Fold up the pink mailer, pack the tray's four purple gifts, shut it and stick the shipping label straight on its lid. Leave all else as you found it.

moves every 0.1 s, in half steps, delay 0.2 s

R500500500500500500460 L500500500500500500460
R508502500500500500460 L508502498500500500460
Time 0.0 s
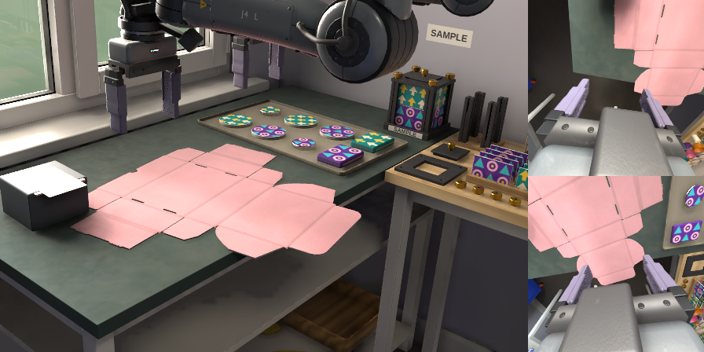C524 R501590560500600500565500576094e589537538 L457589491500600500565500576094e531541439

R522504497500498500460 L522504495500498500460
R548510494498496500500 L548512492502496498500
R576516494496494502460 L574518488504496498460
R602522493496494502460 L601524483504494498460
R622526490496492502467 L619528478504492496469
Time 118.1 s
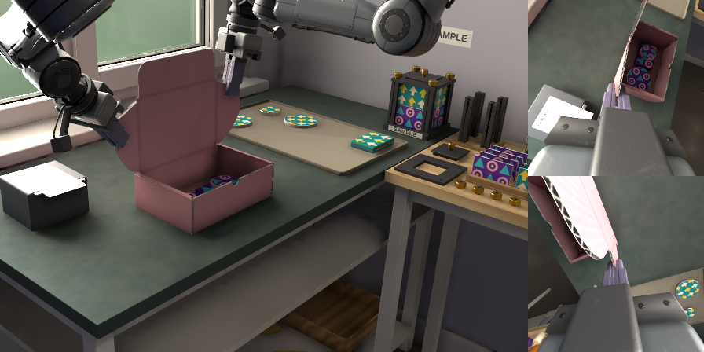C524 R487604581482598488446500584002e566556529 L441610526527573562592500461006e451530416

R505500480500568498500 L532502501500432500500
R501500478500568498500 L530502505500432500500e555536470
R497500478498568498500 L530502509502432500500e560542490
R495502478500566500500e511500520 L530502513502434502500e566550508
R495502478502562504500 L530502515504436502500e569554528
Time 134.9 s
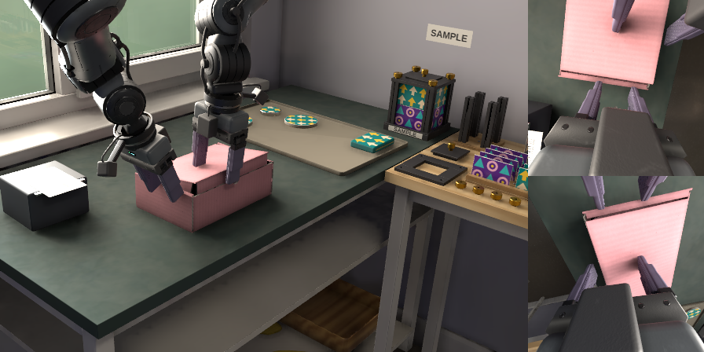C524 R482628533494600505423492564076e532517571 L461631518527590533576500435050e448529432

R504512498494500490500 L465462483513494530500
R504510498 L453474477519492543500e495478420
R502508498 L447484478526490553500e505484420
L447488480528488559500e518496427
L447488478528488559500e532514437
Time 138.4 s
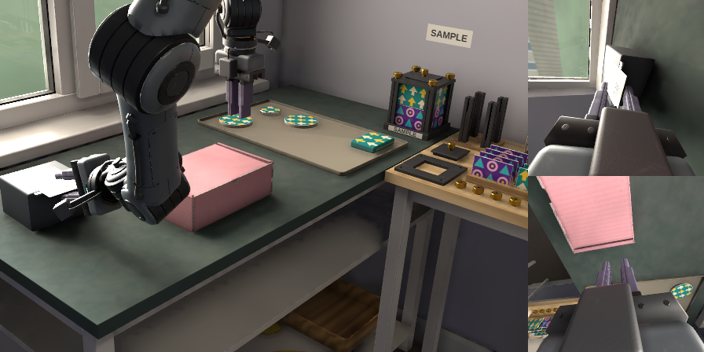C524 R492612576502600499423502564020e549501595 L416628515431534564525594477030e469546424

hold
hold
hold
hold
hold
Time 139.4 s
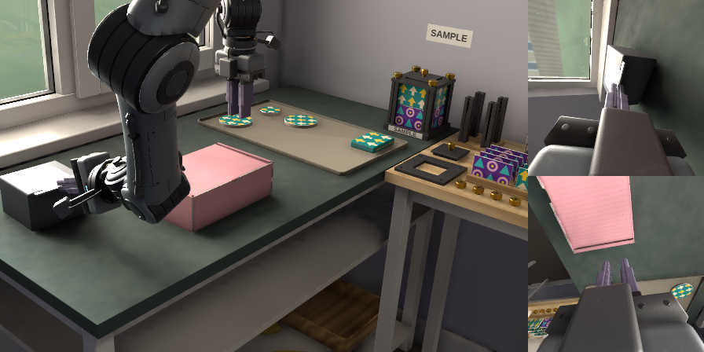C524 R492612576502600499423502564020e549501595 L416627515431534564525594477000e469546423

L502438498
L506428504
L518432509
L549454520
L577480532502498500500
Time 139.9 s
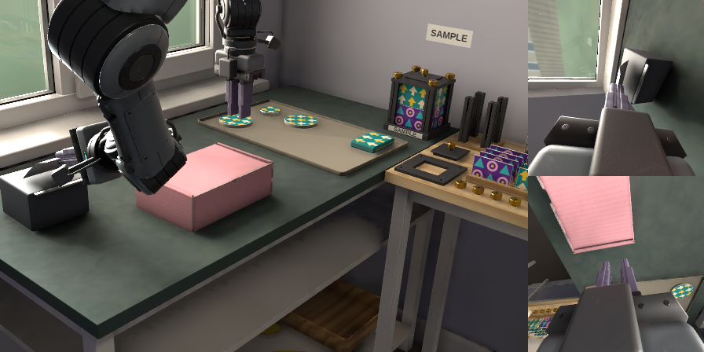C524 R492612576501600499423502564020e549502596 L418610516431535564525594476000e461539414

L595498539
R502500500 L599504541500498500500e541538541
L597506539500496500500e548538546
L597508539e556540548
L599508539500498502500e562538550
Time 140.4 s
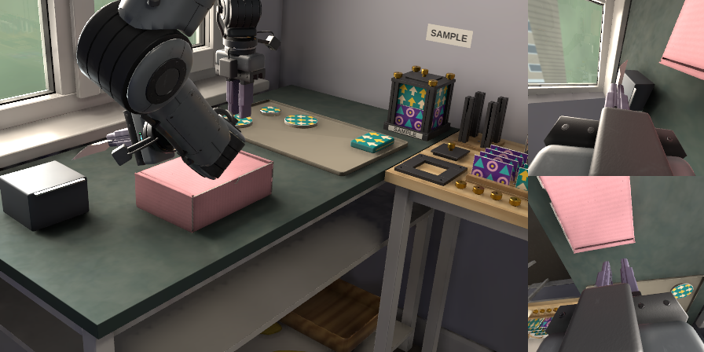C524 R492612576502600499423502564020e549501596 L442608526430535563526594477000e470547422

L599506539500498502500e566534552
L597506539500496500500e570530552
L597508539e583530545
L593510537500498500500e601528533
L585514531500498500500e609520525
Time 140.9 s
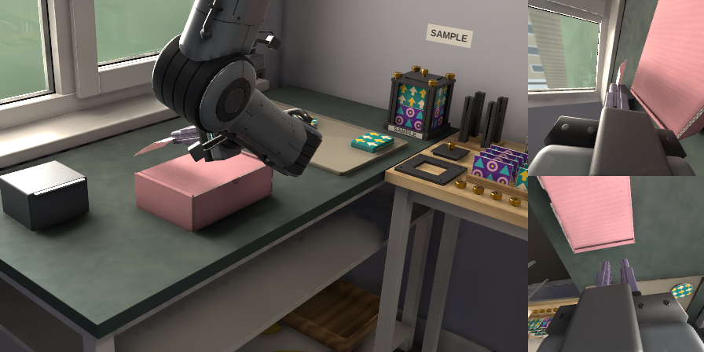C524 R492612576502600499423502564020e549502596 L470610537428534561526594478000e490556435

L557528518e587510517
L526542505e553504516
L508542496500500500500e526502513
L506534494
L508530494
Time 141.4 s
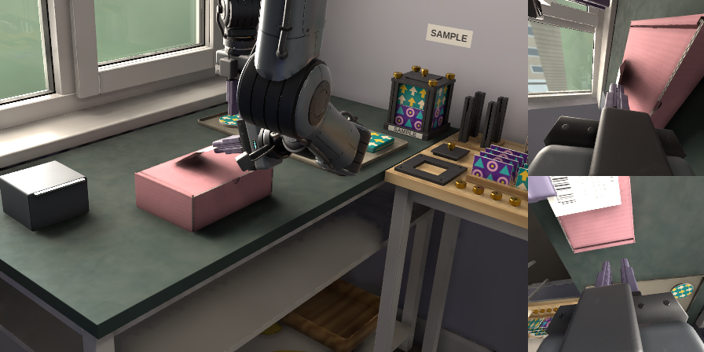C524 R492612576502600499423502564020e549502595 L483619541428534560526594478000e509559441

L508526494
L506522496
L504518498
L502510498
hold
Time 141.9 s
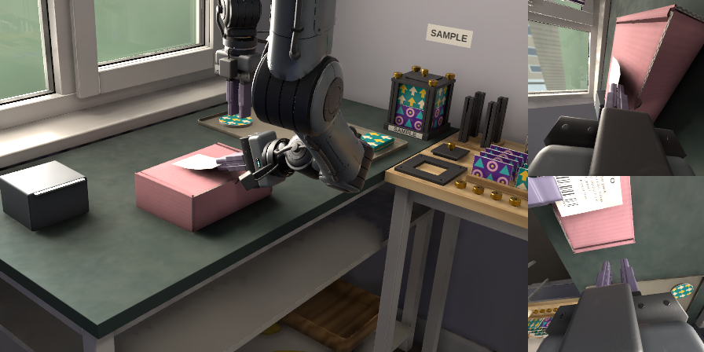C524 R492612576502600499423502564020e549502596 L485626540428534560526594478000e513559443

hold
L500500500500500500513
hold
hold
hold
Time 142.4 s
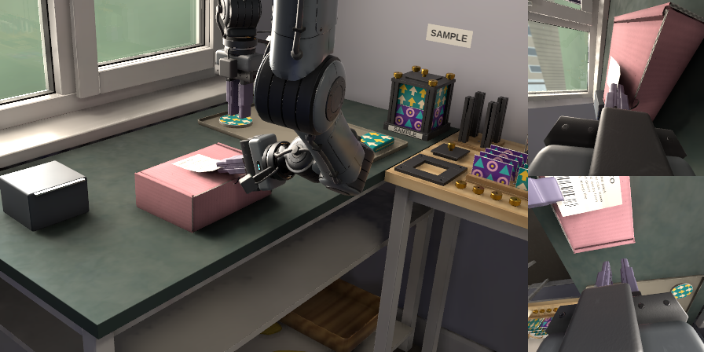C524 R492612576502600499423502564020e549502596 L485626540428534560526594478000e513559443

hold
hold
R498500498 L502500498
R492504490 L508496494
R483510479 L518494485
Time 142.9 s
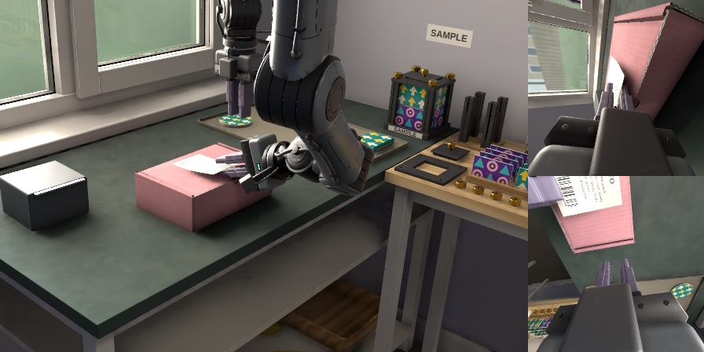C524 R492612576501600499423502564020e549502595 L485626540428534560526594478013e513559443

R467520459 L525490475498500498500
R452526444e446520450 L529486469496500494500
R444530434e438522436 L525478455487498484500
R442532432 L522472445477498475540
R444532434 L510468436473500469540
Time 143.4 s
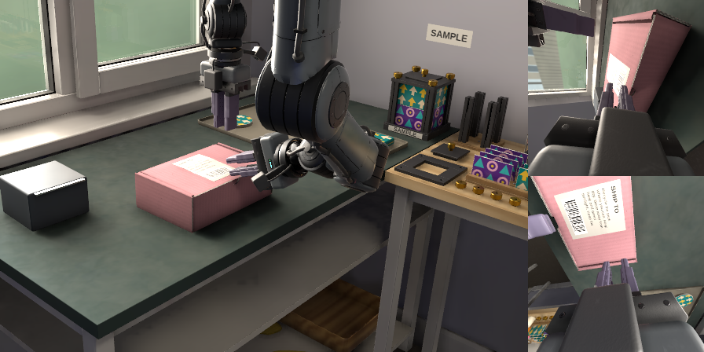C524 R482618564502600499423502564020e538506584 L492622532430542558532591474013e512559434

R450532442 L494466432475502469540e448490424
R467534463 L474464431477502473540e442486430
R485534484 L464466431479500475539e446480434
R498528498 L464470435481498477500e450476440
R500522502 L466472441483498479500
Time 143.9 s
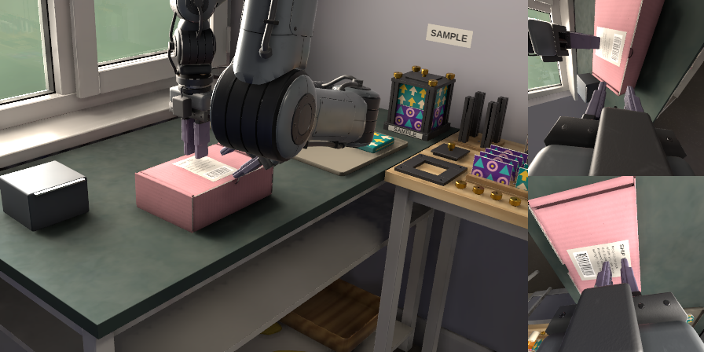C524 R471627551502600499423502564020e528514566 L489613513446572545555570454050e499556413

R500514502 L475480455487500484500
R502506500 L485488472492500492500
R502496500 L494494488496500496500
R504484498
R516478485
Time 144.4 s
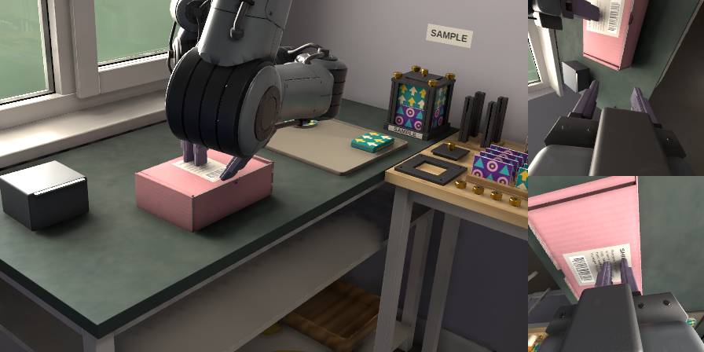C524 R471629551501600499423502564020e528515565 L483608502456582537563557447060e491551404

R531480475
R545490467
R547500462
R537512469
R519520481
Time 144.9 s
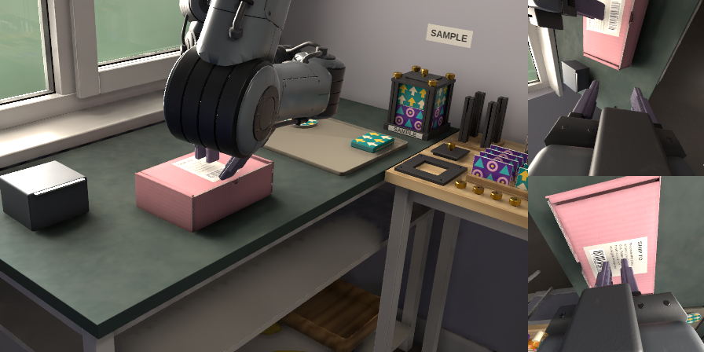C524 R480626544501600499423502564020e533514573 L483608503456582537563557448060e491551404

R508524494
R504522498
R500512500
R500504500e496496498
R500492500
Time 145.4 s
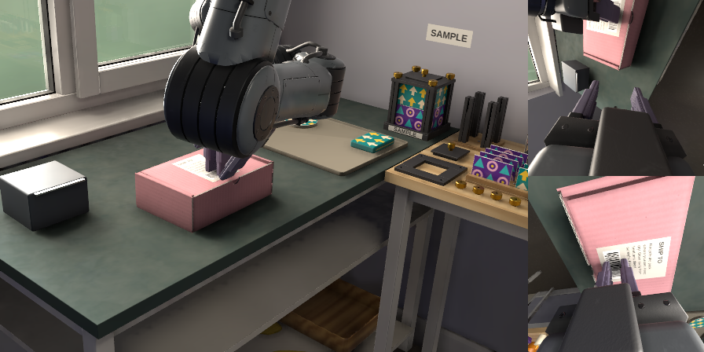C524 R483630541501600499423502564019e534517572 L483608503456582537563557448060e491551404

R504476502500500500540
R518456511
R541444525 L500500500
R565446538
R584456547e565464578
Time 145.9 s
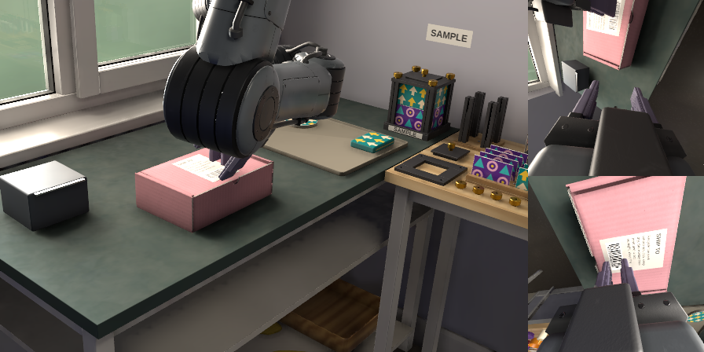C524 R487621544501600499423501564020e537512580 L483608502456582537563557448060e491551404

R590458551
R590458551
R586462547
R577466544
R557476532
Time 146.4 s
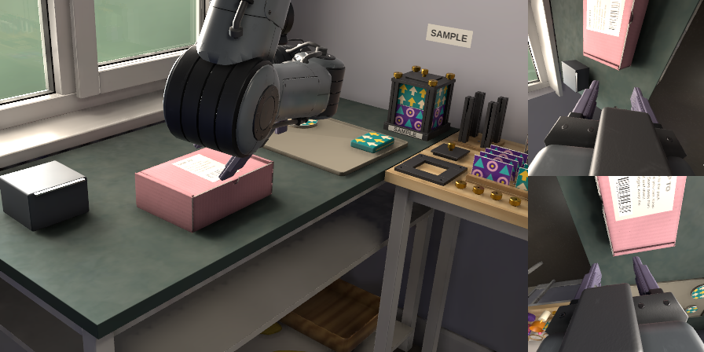C524 R511609558501600499423501564059e558502600 L483608502456582537563557448060e491551404

R535486519
R516494507
hold
hold
hold
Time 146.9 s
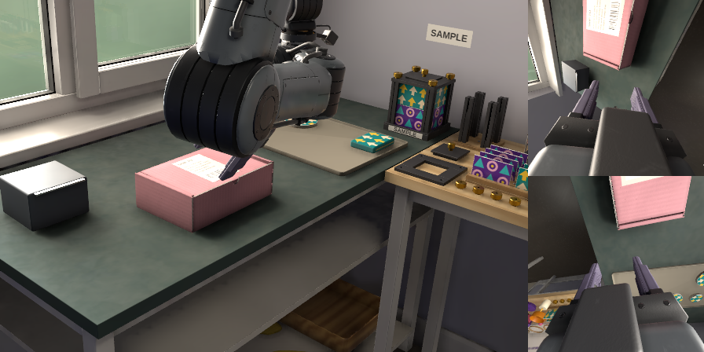C524 R520606563501600499423502564059e568499605 L483608502456582537563557448060e491551404

hold
hold
R498500502
hold
hold
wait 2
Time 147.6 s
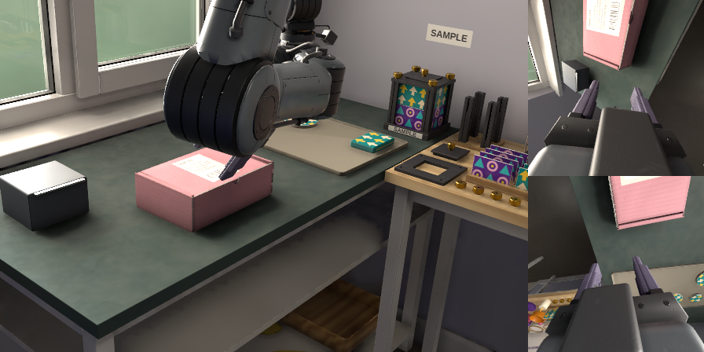C524 R520606563501600499423502564059e567499605 L483608502456582537563557448060e491551404

hold
hold
hold
hold
hold
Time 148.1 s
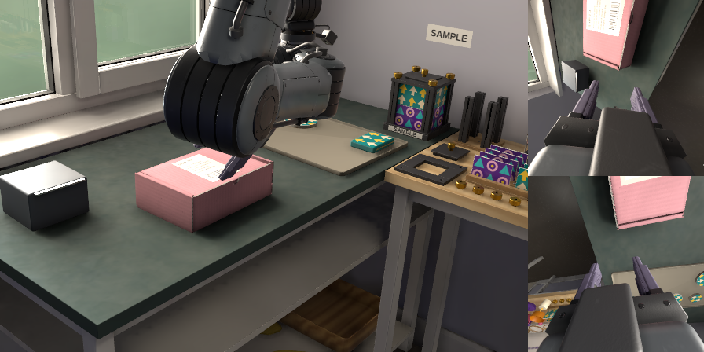C524 R520606563501600499423502564059e567499605 L483608502456582537563557448060e491551404

hold
hold
hold
hold
hold
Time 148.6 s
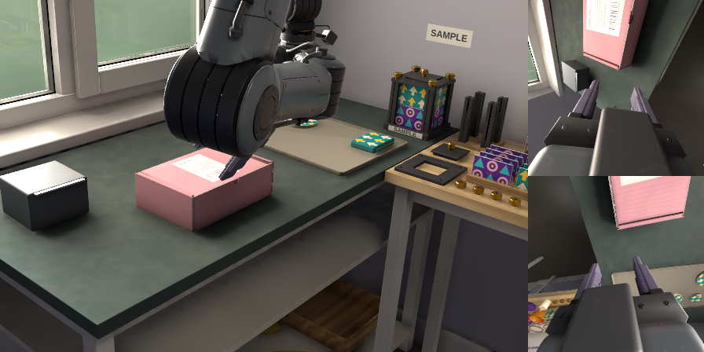C524 R520606563501600499423502564059e567499605 L483608502456582537563557448060e491551404

done
